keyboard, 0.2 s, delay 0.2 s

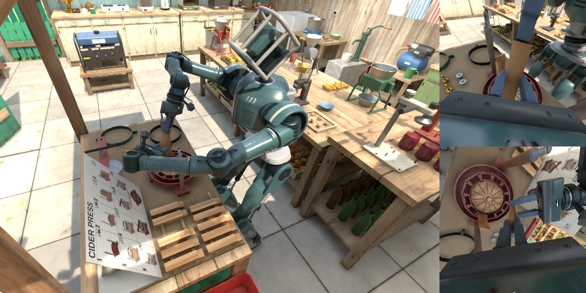R -197 569 786, -26 91 -32, -29 -40 -87, 9. L -218 641 753, 29 40 87, 92 12 -36, 29. Base. Camera 846, 3 64 77, 100 -5 0

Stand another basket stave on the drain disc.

R> x9 L> z10
